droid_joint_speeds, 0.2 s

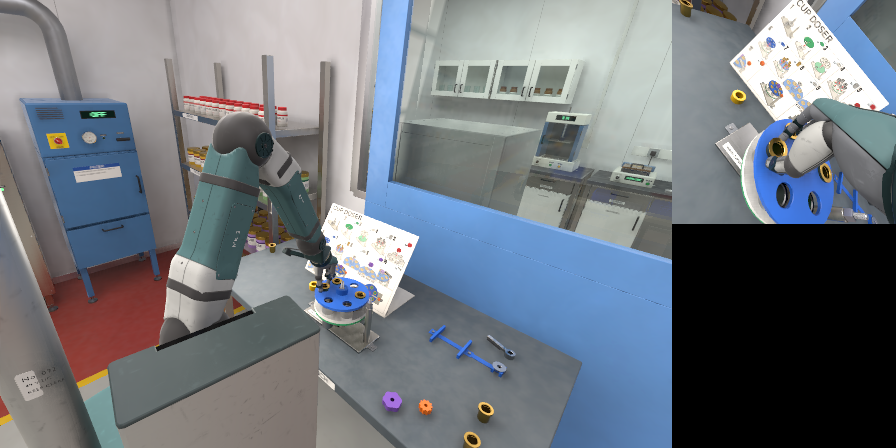R joints 66 18 130 -5 2, 266 -428 143, 2 1 -100, 38 -92 0, 18, tips 15 23 124, 15 66 125, 7 45 62. Torso joints 718. Base. Camera -417 87 729, 72 -57 -40, -61 -79 5

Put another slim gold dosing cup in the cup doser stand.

[0.00, -0.03, 0.00, 0.03, 0.00, 0.97, -0.005, -0.009, 0.001, -0.004, 0.017, 0.000, 0.000, 0.000, 0.000, 0.000, 0.000, 0.000, 0.00]
